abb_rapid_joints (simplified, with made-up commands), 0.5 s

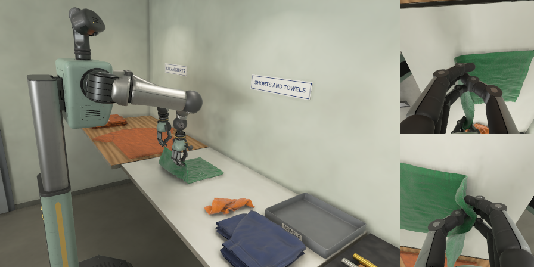R joints 81 19 -105 90 -71 -11 -34, 516 -68 120, 5 0 -100, -97 -25 -5, 1, tips 0 -4 142, 23 3 143, 0 16 147, -23 2 143. L joints 86 34 -104 96 -72 -8 -36, 533 170 159, 5 0 -100, 99 -15 5, 0, tips 0 -4 140, 23 5 142, 0 -15 150, -23 4 143. Torso joints 865. Base. Camera -178 -1239 722, 55 78 -30, 83 -56 5
T_ROB_R: MoveAbsJ [81.3,18.9,-105.0,89.7,-71.1,-10.9,-34.1], v10, fine, tool0;
T_ROB_R: g_MoveTo 1.5;
T_ROB_R: Set_thumb [0.0,-3.5,141.5];
T_ROB_R: Set_index [23.0,3.5,143.5];
T_ROB_R: Set_middle [0.0,15.7,146.9];
T_ROB_R: Set_ring [-23.0,1.7,143.2];
T_ROB_L: MoveAbsJ [86.0,33.8,-104.2,96.4,-72.3,-7.9,-36.3], v10, fine, tool0;
T_ROB_L: g_MoveTo 0.0;
T_ROB_L: Set_thumb [0.0,-3.8,140.0];
T_ROB_L: Set_index [23.0,4.8,142.2];
T_ROB_L: Set_middle [0.0,-14.8,150.0];
T_ROB_L: Set_ring [-23.0,3.5,142.8];
Set_torso [865.3];
Set_base [0.0,0.0,0.0];

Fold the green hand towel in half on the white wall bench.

T_ROB_R: MoveAbsJ [83.2,16.8,-103.1,82.5,-73.5,-7.5,-30.0], v100, fine, tool0;
T_ROB_R: g_MoveTo 0.0;
T_ROB_R: Set_thumb [0.0,7.1,135.7];
T_ROB_R: Set_index [23.0,1.9,142.8];
T_ROB_R: Set_middle [0.0,2.4,142.5];
T_ROB_R: Set_ring [-23.0,0.3,142.6];
T_ROB_L: MoveAbsJ [89.1,31.5,-105.5,91.4,-72.3,-4.1,-33.7], v80, fine, tool0;
T_ROB_L: Set_thumb [0.0,-10.6,135.6];
T_ROB_L: Set_index [23.0,5.8,142.2];
T_ROB_L: Set_middle [0.0,5.4,141.7];
T_ROB_L: Set_ring [-23.0,3.9,142.7];
Set_base [-0.1,0.1,0.0];
